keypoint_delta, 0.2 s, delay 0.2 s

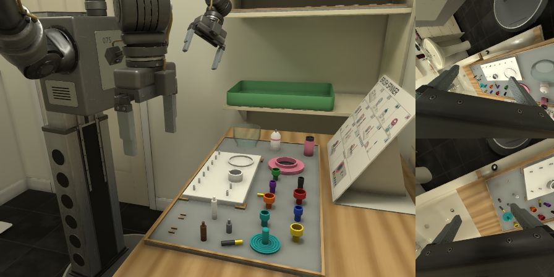R -100 185 520, 0 100 0, 43 0 90, 110. L -25 108 1062, -31 80 -51, 75 53 39, 110. Base. Camera 440, -1 35 94, 100 2 0

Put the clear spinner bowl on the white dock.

R499500500501500500501500500 L500500500 B500500625
